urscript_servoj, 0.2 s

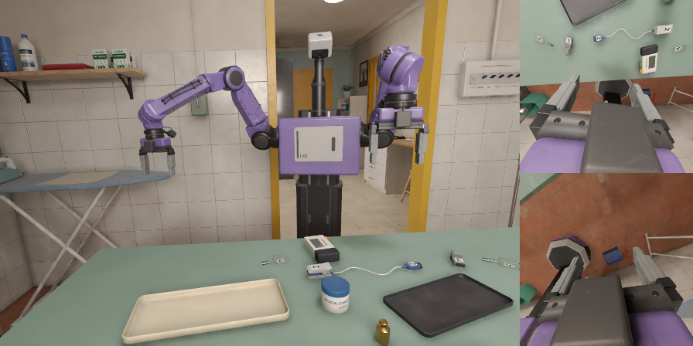R joints 156 15 -41 89 27 -74 -25, 417 -562 196, 1 0 -100, 0 -100 0, 94. L joints 152 1 10 78 20 -88 36, 551 193 263, 1 0 -100, 0 -100 0, 94. Torso joints 672. Base. Camera 1258 18 379, -95 -23 -21, -23 97 -4
servoj([2.7145, 0.2596, -0.7200, 1.5619, 0.4704, -1.2893, -0.4437]) # right
rq_move(0) # right
servoj([2.6545, 0.0175, 0.1695, 1.3688, 0.3524, -1.5397, 0.6204]) # left
rq_move(0) # left
set_torso([0.672])
set_base([0.000, 0.000, 0.0000])

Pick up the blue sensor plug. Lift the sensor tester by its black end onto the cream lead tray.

servoj([2.7088, 0.2594, -0.7168, 1.5570, 0.4717, -1.2921, -0.4395]) # right
servoj([2.6466, 0.0181, 0.1690, 1.3607, 0.3537, -1.5433, 0.6205]) # left
set_base([0.043, 0.001, 0.0268])
